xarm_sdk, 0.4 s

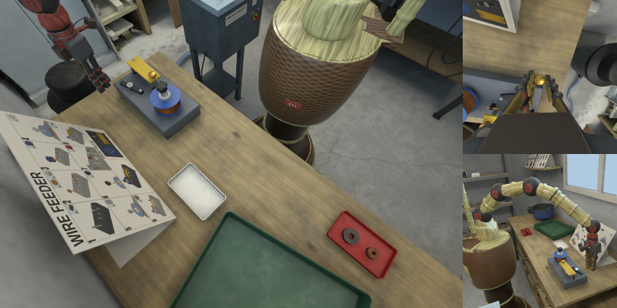R 445 -627 866, 1 -2 -100, -7 -100 2, 23. Camera 748 3 1438, -40 -17 -90, -43 90 2
arm.set_servo_cartesian([445.0, -627.2, 865.7, 179.0, -0.5, -4.1])
arm.set_gripper_position(146)

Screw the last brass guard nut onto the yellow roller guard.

arm.set_servo_cartesian([351.4, -591.0, 927.6, 179.7, 0.2, 20.8])
arm.set_gripper_position(88)
